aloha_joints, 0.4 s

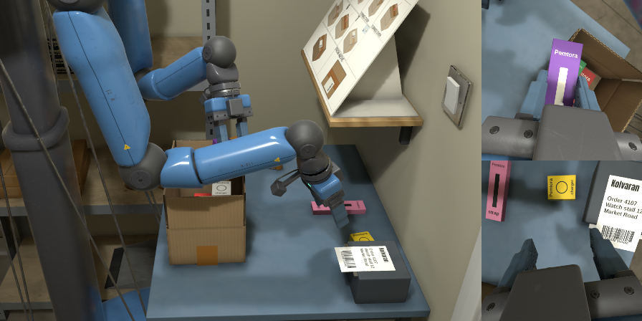R joints 0 6 101 10 -86 -20, 550 -175 143, 36 18 -92, 38 -93 -4, 73. L joints -40 -3 128 17 -98 -19, 339 -85 244, 14 -49 -86, -91 -40 8, 38. Torso joints 784. Base. Camera 311 -1073 834, 4 85 -53, 100 -4 1
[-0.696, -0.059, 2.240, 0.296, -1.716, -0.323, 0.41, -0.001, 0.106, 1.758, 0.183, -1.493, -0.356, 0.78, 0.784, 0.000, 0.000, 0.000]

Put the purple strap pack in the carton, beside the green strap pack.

[-0.811, -0.161, 2.073, 0.404, -1.548, -0.577, 0.30, -0.079, 0.204, 1.546, 0.152, -1.398, -0.298, 0.78, 0.784, 0.000, 0.000, 0.000]
